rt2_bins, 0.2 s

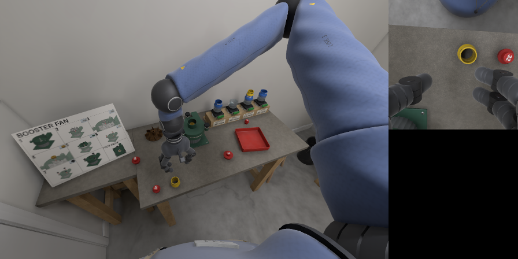R 483 2 954, 1 0 -100, -20 98 0, 56, tips 0 -40 176, 15 38 178, -15 38 178. Base. Camera 136 -16 1536, 68 -11 -73, -16 -99 0

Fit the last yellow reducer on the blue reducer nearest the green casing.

0 118 141 106 128 128 128 162 128 128 128 128 128 128 128 128 128 128 128 128
